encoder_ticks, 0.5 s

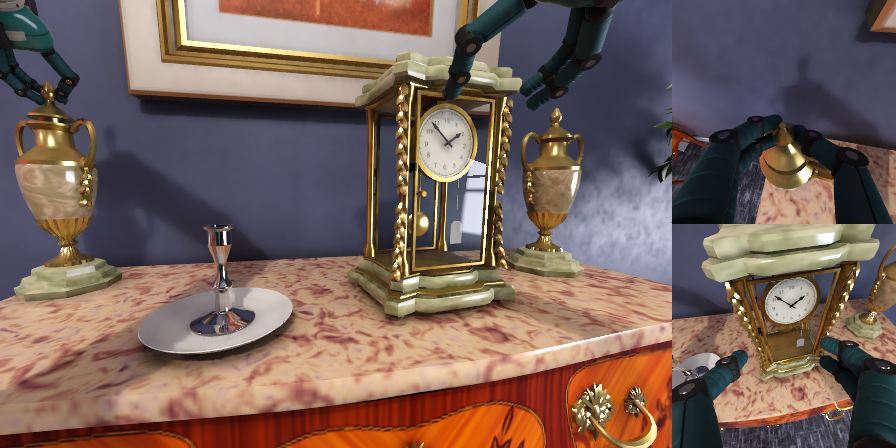R joints 90 34 -44 100 -124 73 -50, 551 82 1219, 65 55 -53, 64 -77 0, 80, tips 0 -49 145, 12 48 146, -12 48 146. L joints 121 45 89 79 100 66 -146, 329 799 1285, 41 65 -64, 81 -58 -8, 10, tips 0 16 145, 12 -10 146, -12 -13 146. Torso joints 486. Camera 185 52 1105, 82 55 -12, 56 -83 0
3073,2440,1553,3182,636,2878,1476,80,0,-49,145,12,48,146,-12,48,146,3425,2556,3056,2947,3182,2804,388,10,0,16,145,12,-10,146,-12,-13,146,486

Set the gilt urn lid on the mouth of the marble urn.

3073,2440,1552,3181,636,2878,1475,81,0,-50,145,12,48,146,-12,48,146,3413,2550,3072,2966,3196,2795,372,2,0,17,145,12,-9,146,-12,-12,146,486
